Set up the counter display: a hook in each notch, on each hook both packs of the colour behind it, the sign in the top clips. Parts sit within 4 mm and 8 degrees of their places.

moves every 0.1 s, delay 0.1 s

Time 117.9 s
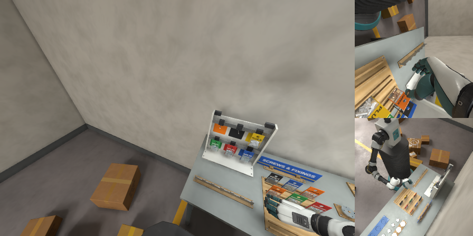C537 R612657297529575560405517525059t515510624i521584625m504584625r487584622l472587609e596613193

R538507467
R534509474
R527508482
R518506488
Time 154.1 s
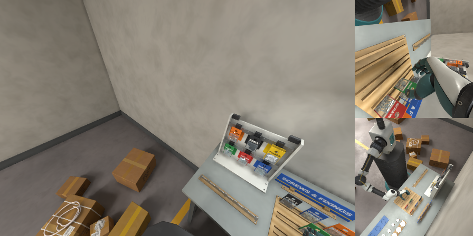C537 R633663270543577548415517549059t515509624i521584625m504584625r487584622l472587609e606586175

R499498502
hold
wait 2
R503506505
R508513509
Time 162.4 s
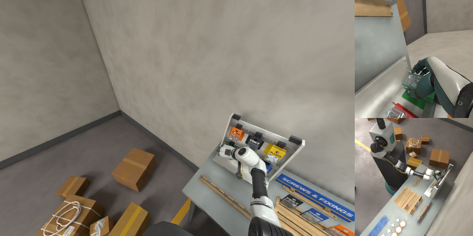C537 R581668374542577547414517548053t514512624i521577625m504584625r487581621l473580609e563618267

Rm500498500l499504500
Ri500502500m500497500r501500500
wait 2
R499497500
Rt500501500
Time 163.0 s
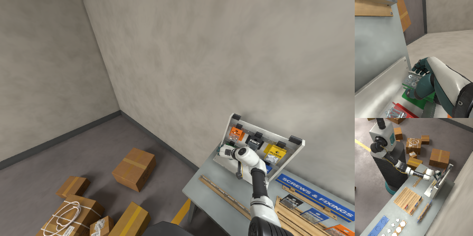C537 R581668374542577547414517548056t515511624i521582625m504582625r488583621l472585609e563618267

hold
R499498499
hold
hold
R493497491t500498500i500502500m500502500r500501500l500502500
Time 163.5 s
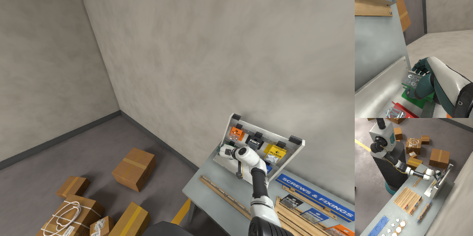C537 R581668374542577547414517549056t515511624i521582625m504582625r488583621l472585609e563618267

R489495482
R492494469
R501494460
R514497454
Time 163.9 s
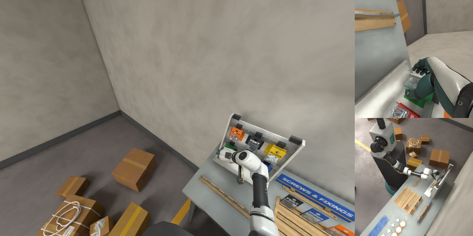C537 R579666363542577548414517549059t515510624i521584625m504584625r488584621l472587609e561627256

R524498453
R529499453
R529500452
R529500452
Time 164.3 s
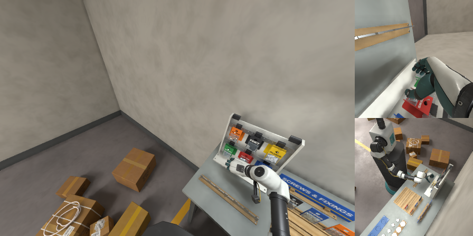C537 R588666346542577548414517548059t515510624i521584625m504584625r488584621l472587609e566631243

R528499453
R529499453
R529499452
R529499453
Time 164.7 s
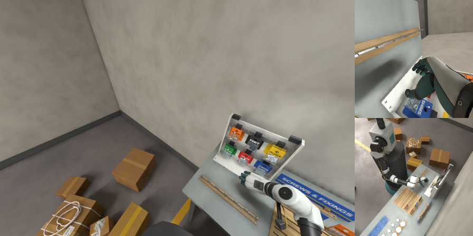C537 R600666326542577548414517548059t515510624i521584625m504584625r488584621l472587609e576631224

R529499453
R529500453500501499500
R529500453
R529499453
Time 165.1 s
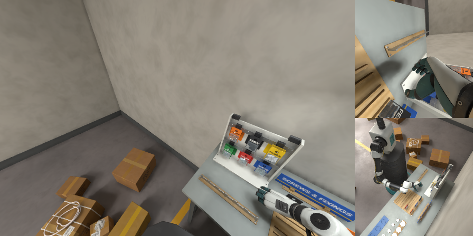C537 R614667304543577548415517549059t515510624i521584625m504584625r488584621l472587609e590621200

R529499453
R529500452
R529500453
R531499455
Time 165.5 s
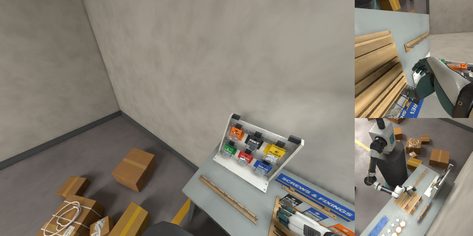C537 R625667287543577548415517549059t515510624i521584625m504584625r488584621l472587609e596610187

R533499456
R535499458
R537500462
R534499469
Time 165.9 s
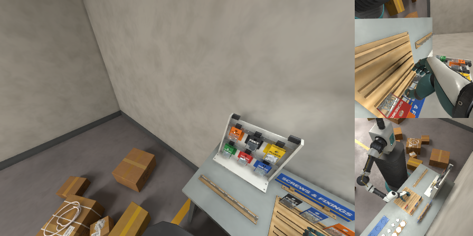C537 R641667267543577548415517549059t515510624i521584625m504584625r488584621l472587609e604592176

R530499476
R521499483
R514499489
R507498495
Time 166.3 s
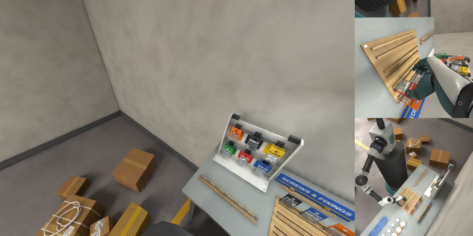C537 R650667260543577548415517549059t515510624i521584625m504584625r488584621l472587609e605589176

R502498499
hold
hold
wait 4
R502503504
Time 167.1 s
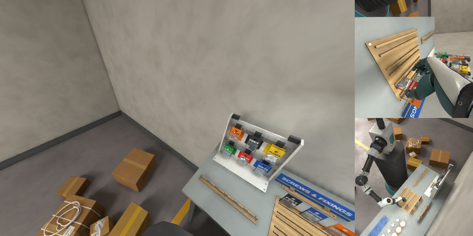C537 R651667259543577547415517549059t515510624i521584625m504584625r488584621l472587609e605589176

R505509507
R509516512
R511521514
R510520514
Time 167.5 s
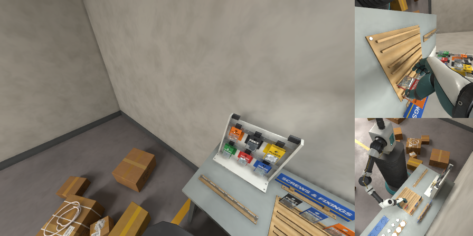C537 R655674263543577548415517549059t515510624i521584625m504584625r488584621l472587609e602602184

R507516511500500500500
R504510508
R502505505t500507500i500494500m500494500r500494500l500494500
Rt500502500i500499500m500499500
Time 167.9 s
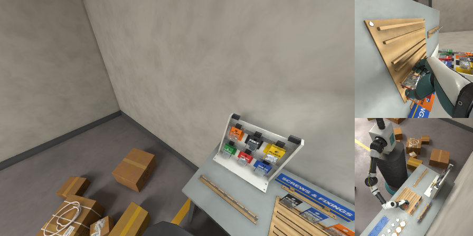C537 R657679266543577548415517549059t515510624i521584625m504584625r488584621l472587609e601607191

R500498500t501507500i500497500m500498500l500494500
Rt500504500i500495500m500495500r500495500l500496500
Rt500504500i500495500m500495500r500495500l500496500
Rt500504500i500495500m500495500l500496500
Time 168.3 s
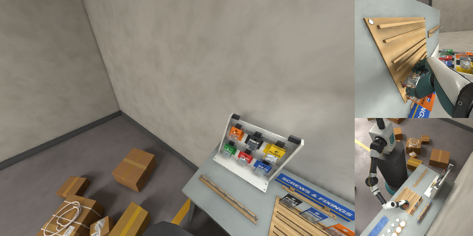C537 R658679266543577548415517549047t515516624i521578625m504579626r488576621l472579609e601608192

Rt500499500i500499500m500499500r500497500l500496500
Rt500504499i500499500m500498499
Rt500509499i500497500m500497499
Rt501513498i500496499
R499493500m500496499
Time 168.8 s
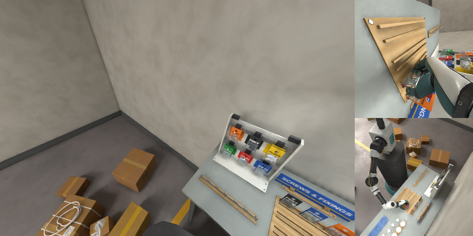C537 R658679266543577548415517549045t515517624i521575625m504578625r488573621l472574609e601608192

R499485501t500511499i500496500m501493499l500498500
R495479505
R488479513t498509499i500498500r500497499
R479483524
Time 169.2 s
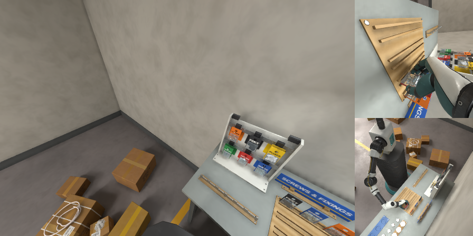C537 R657674267543577548415517549040t517519624i521570625m504579626r488574622l472572609e602604188

R471489535
R465492542t498510498r500498500
R463493545
R464493544
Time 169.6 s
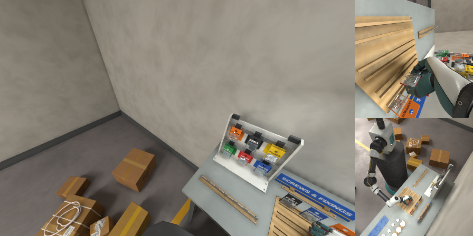C537 R645670282543577548415518549040t516519624i521569624m504579626r487574622l472572609e600609192

R464494544500499501500
R463493544
R463493544
R463493545
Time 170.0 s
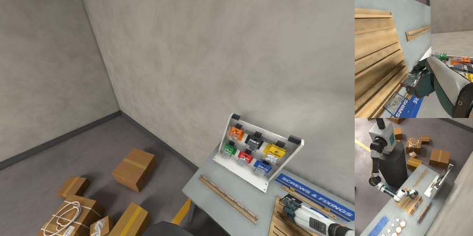C537 R632668297543577548414517549040t516519624i521569624m504579626r487574622l472572609e596615199

R463493545t497509498r501497499
R463493544
R463493543
R463493543
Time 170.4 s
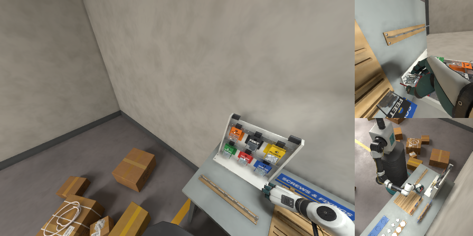C537 R616666318543577548414517549040t515519624i521569624m504579626r488574621l472572609e586626217

R463493543
R463493543
R464493543
R469494541500500501500
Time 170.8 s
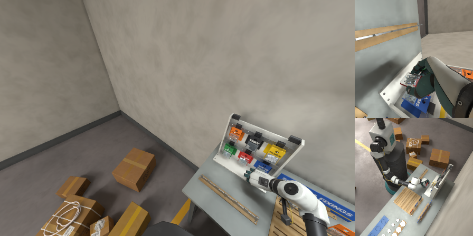C537 R601664336542577548414517549040t515519624i521569624m504579626r488574621l472572609e576630234

R477496537
R487498530
R496500522
R500500513
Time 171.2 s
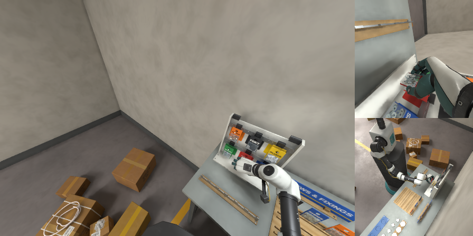C537 R593663350542578547414517549040t515519624i521569624m504579626r488574621l472572609e571628246

R500499505
R499498501
hold
hold
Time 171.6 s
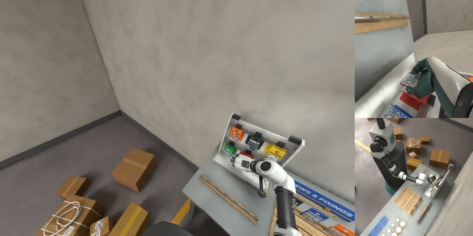C537 R594663353542578547414516549040t515519624i521569624m504579626r488574621l472572609e571627248

hold
hold
R499498499
R499498498
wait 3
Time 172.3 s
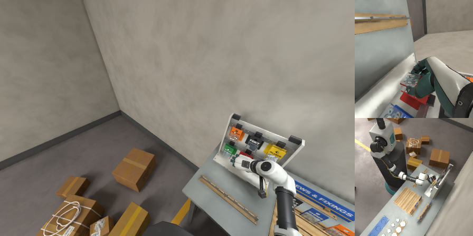C537 R594663352542577548414516549040t515519624i521569624m504579626r488574621l472572609e571627247

R500496501497499501500
R501494502495499503500
R501494502496499502500
hold
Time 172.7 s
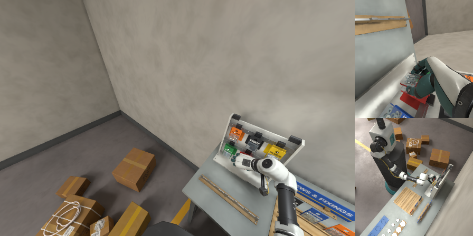C537 R594662353539580545413516547040t515519624i521569624m504579626r488574621l472572609e572626250

hold
hold
R498498499
hold
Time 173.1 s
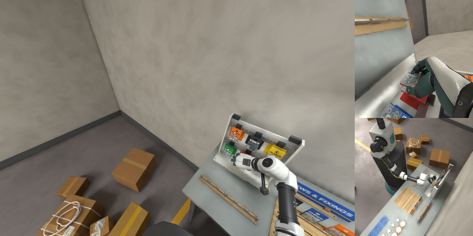C537 R594662353539581544413517547040t515519624i521569624m504579626r488574621l472572609e573625250

hold
R502500504
R506502509501501500500
R509504512
R509505511
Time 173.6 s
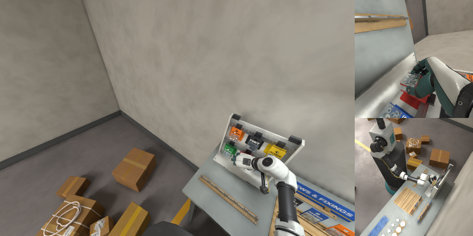C537 R596663355539581544413516547040t515519624i521569624m504579626r488574621l472572609e573624252

R507505508
R504504505
R501502502t499510499m500492498r500498500
hold
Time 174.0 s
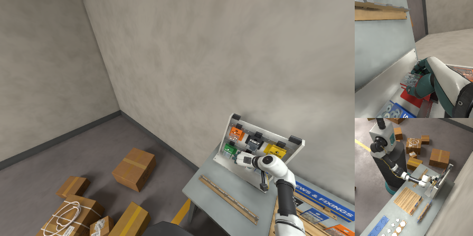C537 R599666358539581544413516547040t515519624i521569624m504578626r488574621l472572609e575621256

hold
hold
hold
R499500500t500505499m500496499r500499500
Rt500501500m500500501r500501500
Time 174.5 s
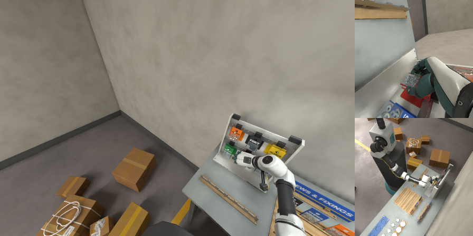C537 R599666358539580545413516547040t515518624i521569624m504578626r488574621l472572609e575621256

Rt500498500i500502500m500502500r500502500l500502500
Rt500496500i500505500m500505500r500505500l500505500
Rt500493500i500510501m500507500r500507500l501510500
Ri500510501m500505500r500506500
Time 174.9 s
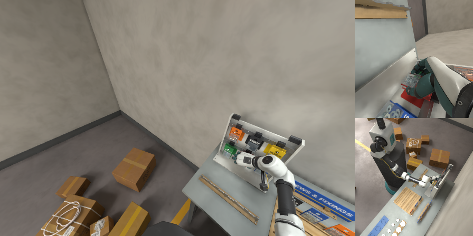C537 R599666359539581544413516547047t515515624i521573625m504582626r488578621l472576609e575621256

Rt500497500m500500499l500507500
hold
Ri500502500r500501500
Rm500499500
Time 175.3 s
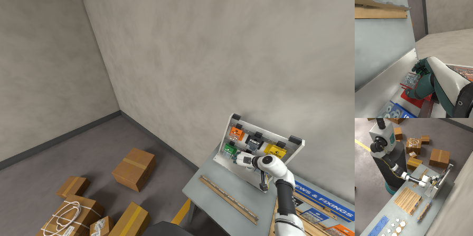C537 R599666359539580544413516547056t515511624i521581625m504584625r488582621l472584610e575621256

R496498495t500499500i500502500m500501500r500502500l500502500
R490496487i500502500
R488493475
R492489461501500499500
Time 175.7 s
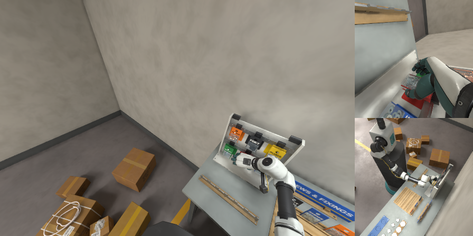C537 R597666355539580544413516547058t515510624i521583625m504584625r488584621l472587609e574623253

R503488451502500498500
R513488447503501497500
R520488448503501497500
R523489449503500497500
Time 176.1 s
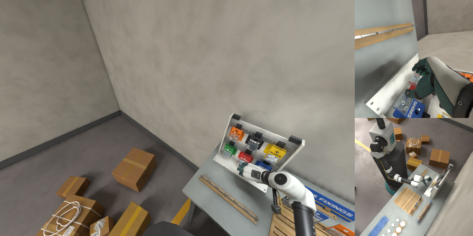C537 R601661333543577547414517549059t515510624i521584625m504584625r488584621l472587610e578629229

R526492451503500498500
R529496452502500498500
R533499454
R536503457
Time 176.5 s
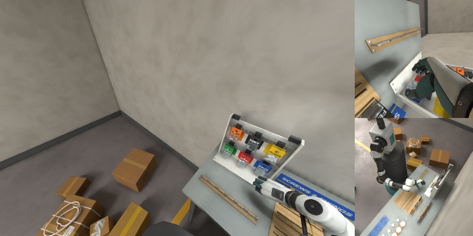C537 R611659315544575550415518549059t515510624i521584625m504584625r488584621l472587610e587625212

R535506463
R532506469
R525505476
R517503483
